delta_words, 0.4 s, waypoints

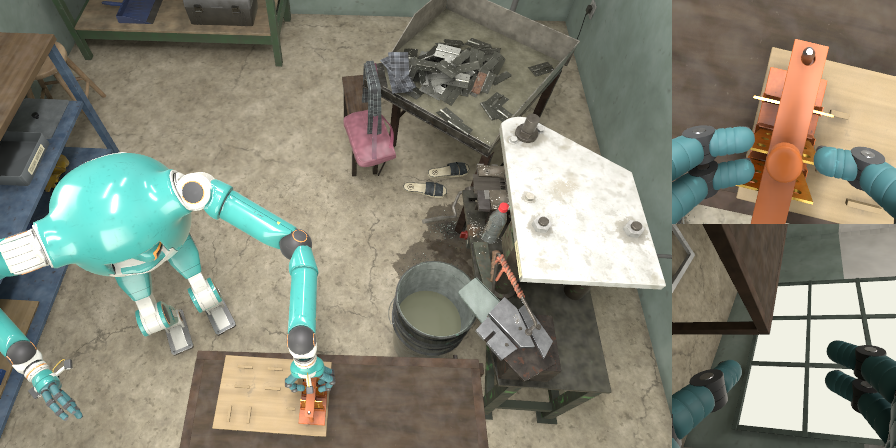R -757 1425 267, 73 18 -66, 13 -98 -12, 60, tips 0 -39 145, 12 38 147, -12 37 146. L -95 1431 332, 6 96 -28, -99 3 -12, 37, tips 0 27 129, 12 -26 131, -12 -26 131. Base. Camera 2167, -2 85 52, 100 2 0

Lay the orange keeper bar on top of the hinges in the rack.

R close 1t500500500i500500500m500500500 L left 18 up 72 away 18 open 1t500500500i500500500m500499500 B500500500
